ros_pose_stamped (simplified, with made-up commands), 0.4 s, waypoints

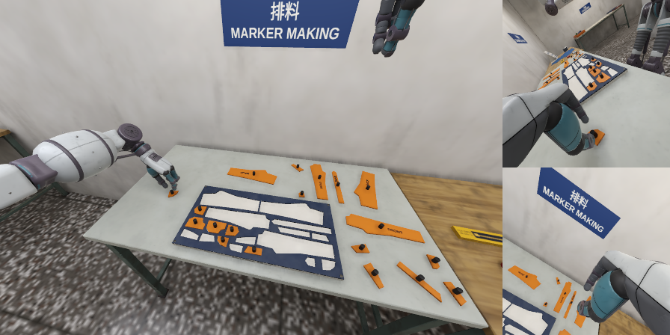R 679 -158 580, 0 0 -100, 100 0 0, 13, tips 21 34 153, 23 82 155, 8 54 93. L 681 484 56, -1 -8 -100, 8 99 -8, 13, tips 21 -34 153, 23 -82 155, 9 -54 93. Base. Camera 220 17 603, 76 15 -63, 20 -98 0
right_pose: {position: {x: 0.6790, y: -0.1576, z: 0.5796}, orientation: {x: 0.707, y: 0.707, z: 0.001, w: 0.000}}
right_gripper: {position: 0.0132}
right_thumb: {thumb_x: 0.0214, thumb_y: 0.0344, thumb_z: 0.1533}
right_index: {index_x: 0.0232, index_y: 0.0816, index_z: 0.1551}
right_middle: {middle_x: 0.0085, middle_y: 0.0544, middle_z: 0.0926}
left_pose: {position: {x: 0.6812, y: 0.4838, z: 0.0565}, orientation: {x: -0.042, y: -0.998, z: 0.040, w: 0.002}}
left_gripper: {position: 0.0131}
left_thumb: {thumb_x: 0.0211, thumb_y: -0.0342, thumb_z: 0.1532}
left_index: {index_x: 0.0232, index_y: -0.0817, index_z: 0.1551}
left_middle: {middle_x: 0.0090, middle_y: -0.0537, middle_z: 0.0925}
base: {forward: 0.0000, left: 0.0000, turn_left: 0.000}

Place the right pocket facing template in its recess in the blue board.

right_pose: {position: {x: 0.6792, y: -0.1576, z: 0.5795}, orientation: {x: 0.707, y: 0.707, z: 0.001, w: 0.000}}
right_thumb: {thumb_x: 0.0212, thumb_y: 0.0345, thumb_z: 0.1534}
right_index: {index_x: 0.0230, index_y: 0.0809, index_z: 0.1546}
right_middle: {middle_x: 0.0084, middle_y: 0.0550, middle_z: 0.0932}
left_pose: {position: {x: 0.6804, y: 0.4832, z: 0.0346}, orientation: {x: -0.043, y: -0.998, z: 0.040, w: 0.002}}
left_gripper: {position: 0.0049}
left_thumb: {thumb_x: 0.0211, thumb_y: -0.0392, thumb_z: 0.1532}
left_index: {index_x: 0.0237, index_y: -0.0745, index_z: 0.1552}
left_middle: {middle_x: 0.0090, middle_y: -0.0537, middle_z: 0.0927}
base: {forward: -0.0001, left: -0.0001, turn_left: 0.000}
